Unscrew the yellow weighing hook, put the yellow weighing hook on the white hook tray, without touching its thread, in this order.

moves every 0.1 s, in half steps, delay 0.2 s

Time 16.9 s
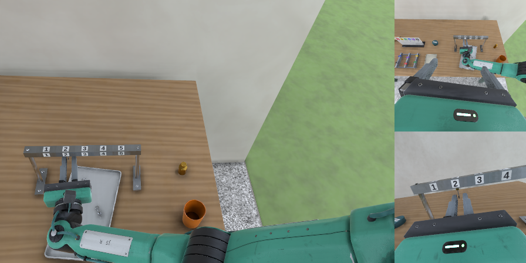C550 R437696373479491597598500521014e530660298 L441613278488563577599514504110e445637163

R512502483500462500500
R516502495500436500500
R518496507501414502500
R517498509503406500500e661532616
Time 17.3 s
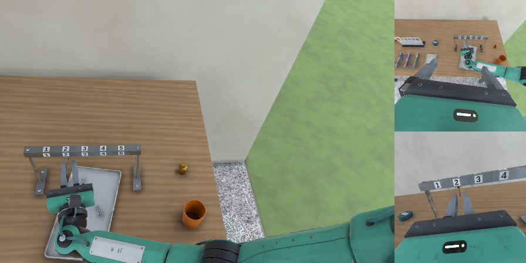C550 R438696369462492592592500539014e549672297 L441613278488563577599514504110e445637163

R509500508503412500500e623488655
R503502508502422499500
R504506512500440497500
R505506514499458498500
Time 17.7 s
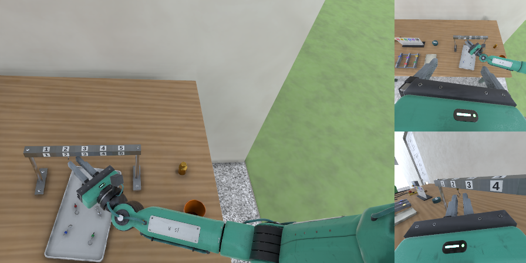C550 R440695371411490545546500589014e575672326 L441613278488563577599514504110e445637162

R499502508499476498500
R492500506
R488502504
R486500505
